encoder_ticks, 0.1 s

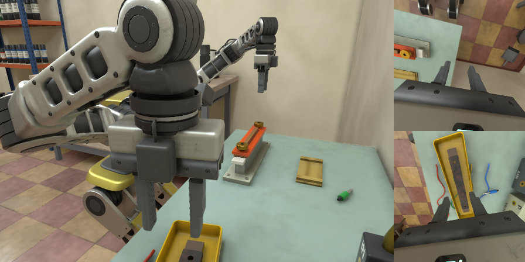R joints 162 71 -139 71 -79 115 -103, 353 -548 995, 0 0 -100, 99 12 0, 46. L joints 133 46 -98 100 -56 107 -129, 373 201 1018, 0 0 -100, 11 99 0, 42. Torso joints 226. Base. Camera 466 -777 1197, -32 89 -34, 94 33 -1
3887,2859,464,2861,1155,3361,875,46,3566,2568,933,3187,1415,3267,581,42,226,0,0,2048

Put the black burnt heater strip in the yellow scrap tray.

3900,2841,442,2846,1170,3360,867,46,3566,2568,933,3186,1416,3268,581,42,225,0,0,2048
